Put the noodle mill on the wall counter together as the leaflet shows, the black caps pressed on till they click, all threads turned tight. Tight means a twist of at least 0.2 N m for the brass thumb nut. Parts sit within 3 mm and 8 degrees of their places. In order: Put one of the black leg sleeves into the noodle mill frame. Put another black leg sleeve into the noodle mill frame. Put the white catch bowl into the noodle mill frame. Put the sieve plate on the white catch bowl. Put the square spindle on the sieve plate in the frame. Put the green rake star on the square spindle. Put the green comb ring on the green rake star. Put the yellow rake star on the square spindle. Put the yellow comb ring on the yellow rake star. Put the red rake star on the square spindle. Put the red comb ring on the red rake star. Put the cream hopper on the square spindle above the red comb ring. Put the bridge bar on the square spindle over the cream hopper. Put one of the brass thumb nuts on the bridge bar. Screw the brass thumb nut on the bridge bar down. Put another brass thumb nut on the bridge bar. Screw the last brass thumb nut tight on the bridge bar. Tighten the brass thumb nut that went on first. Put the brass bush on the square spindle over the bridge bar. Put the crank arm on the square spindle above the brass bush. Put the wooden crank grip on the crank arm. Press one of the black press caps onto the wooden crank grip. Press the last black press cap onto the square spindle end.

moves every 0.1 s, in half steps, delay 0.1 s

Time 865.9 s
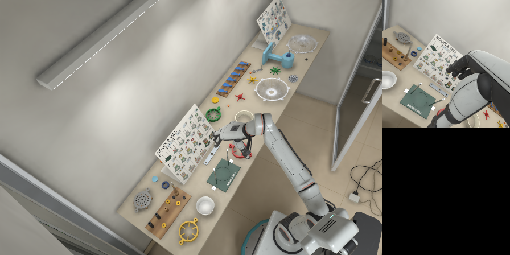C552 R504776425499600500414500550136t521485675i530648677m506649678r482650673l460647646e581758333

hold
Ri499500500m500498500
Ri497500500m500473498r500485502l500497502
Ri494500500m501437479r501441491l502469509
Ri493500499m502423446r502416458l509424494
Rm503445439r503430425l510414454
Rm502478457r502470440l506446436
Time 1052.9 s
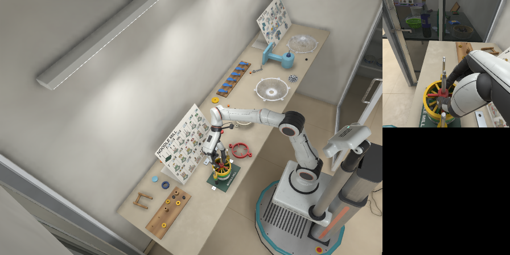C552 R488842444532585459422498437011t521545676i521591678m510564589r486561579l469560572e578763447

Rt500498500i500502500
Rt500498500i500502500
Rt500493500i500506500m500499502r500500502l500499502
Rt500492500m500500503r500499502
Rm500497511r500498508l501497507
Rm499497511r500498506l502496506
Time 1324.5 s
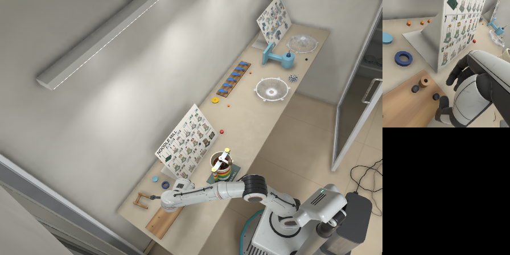C552 R429863407499600500527500596016t524540654i525594656m509562605r486557594l470555585e524769372

R501526501
R504540501
R504544501500498500500
R503538500
R503524500500500500500
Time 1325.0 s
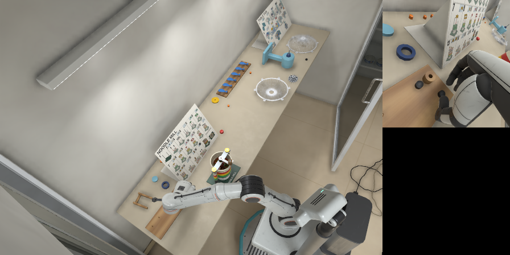C552 R429872407500600500526500596016t524540654i525594656m509562605r486557594l470555585e522770372

R503510500
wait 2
Rt500503500i500498500
Rt500505500i500496500
Ri500496500
Ri500495500
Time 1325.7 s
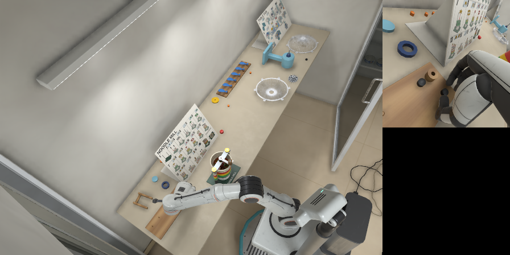C552 R429875407500600500527500596013t525543654i525592656m509562605r486557594l470555585e521771372

Rt500501500i501495500
Rt500501500i501495500
Rt500502500i501495500
Rt500503500i500495500
Rt500503500i500495500
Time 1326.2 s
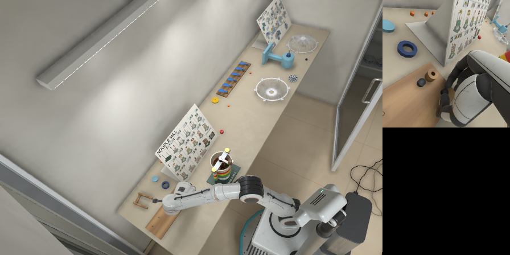C552 R429875407500600500527500596006t525546654i526585657m509562605r486557594l470555585e521771372

Rt500504500i500495500
Rt500499500i500499500
Rt500501499i500498498m500500499r500500498l500500499
Rt500503498i500497497m500500496r500500496l500500497
Rm500500495r500500496l500500496
